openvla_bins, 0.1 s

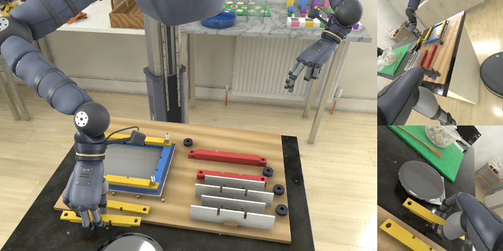R -197 205 682, 2 79 62, -11 62 -78, 14, tips 15 31 124, 23 60 125, 7 60 125, -10 42 57, -20 38 54. L 356 -138 950, 2 78 62, 86 -33 40, 96, tips 15 12 123, 24 -105 124, 6 -106 125, -10 -40 67, -21 -39 60. Base. Camera 635, -2 -78 -62

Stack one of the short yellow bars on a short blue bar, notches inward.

128 124 125 128 128 128 1 128 128 128 128 128 128 128 128 128 128 128 128 128 128 128 128 128 128 128 128 128 255 128 128 128 128 128 128 128 128 128 128 128 128 128 128 128 128 128 128
